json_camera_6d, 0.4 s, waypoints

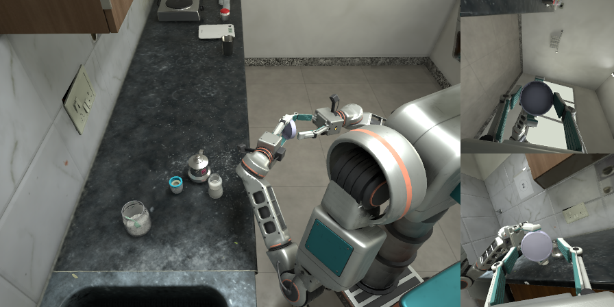R 224 -93 1162, -92 18 -36, -39 -59 71, 95. L 193 -85 1149, 49 -51 71, 8 -79 -61, 75. Camera 986, -1 -68 -73
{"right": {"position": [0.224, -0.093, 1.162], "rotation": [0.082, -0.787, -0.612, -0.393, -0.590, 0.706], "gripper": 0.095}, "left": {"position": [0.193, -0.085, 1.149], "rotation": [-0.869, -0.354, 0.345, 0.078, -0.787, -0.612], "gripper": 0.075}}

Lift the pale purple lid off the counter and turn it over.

{"right": {"position": [0.214, -0.090, 1.159], "rotation": [0.080, -0.785, -0.614, -0.390, -0.592, 0.705], "gripper": 0.095}, "left": {"position": [0.193, -0.085, 1.149], "rotation": [-0.869, -0.355, 0.345, 0.078, -0.787, -0.612], "gripper": 0.066}}
